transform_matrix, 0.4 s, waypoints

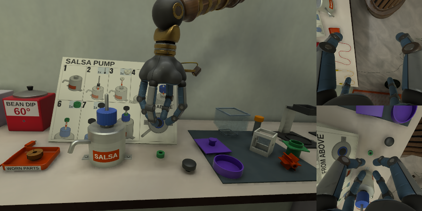R 497 -18 892, 0 1 -100, -59 81 0, 39, tips 0 -30 178, 28 0 178, 0 29 178, -29 0 178. L 338 480 1086, 8 -3 -100, -91 -40 -6, 195, tips 0 110 179, 110 0 179, 0 -110 179, -110 0 179. Base. Camera 103 217 1062, 83 -48 -28, -48 -87 7
right matrix: -0.809 -0.588 0.001 0.497 -0.588 0.809 0.006 -0.018 -0.004 0.004 -1.000 0.892; gripper: 0.039; thumb: 0.000 -0.030 0.178; index: 0.028 0.000 0.178; middle: 0.000 0.029 0.178; ring: -0.029 0.000 0.178
left matrix: 0.398 -0.914 0.079 0.338 -0.915 -0.401 -0.034 0.480 0.063 -0.059 -0.996 1.086; gripper: 0.195; thumb: 0.000 0.110 0.179; index: 0.110 0.000 0.179; middle: 0.000 -0.110 0.179; ring: -0.110 0.000 0.179
base: 0.000 0.000 0.000

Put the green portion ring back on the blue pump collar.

right matrix: -0.920 -0.391 0.001 0.492 -0.391 0.920 0.006 -0.030 -0.003 0.005 -1.000 0.813; gripper: 0.040; thumb: 0.000 -0.030 0.179; index: 0.030 0.000 0.178; middle: 0.000 0.030 0.179; ring: -0.030 0.000 0.178
left matrix: 0.398 -0.914 0.078 0.338 -0.915 -0.401 -0.034 0.480 0.063 -0.058 -0.996 1.086
